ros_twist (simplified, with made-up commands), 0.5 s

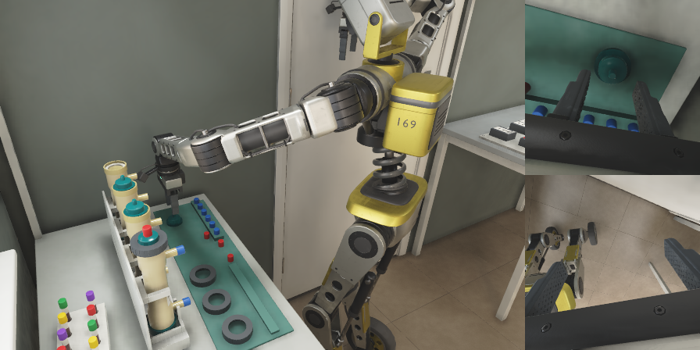R 275 -318 1226, 3 -7 -100, 13 -99 7, 110. L 529 322 829, 0 0 -100, 89 -45 0, 49. Base. Camera -291 1003 1503, 50 -72 -48, -82 -58 1

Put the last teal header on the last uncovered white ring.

right_twist: {linear: {x: 0.000, y: 0.000, z: 0.000}, angular: {x: 0.00, y: 0.00, z: 0.00}}
right_gripper: {position: 0.110}
left_twist: {linear: {x: 0.000, y: -0.001, z: -0.021}, angular: {x: 0.00, y: 0.00, z: 0.00}}
left_gripper: {position: 0.049}
cmd_vel: {linear: {x: 0.000, y: 0.000}, angular: {z: 0.000}}
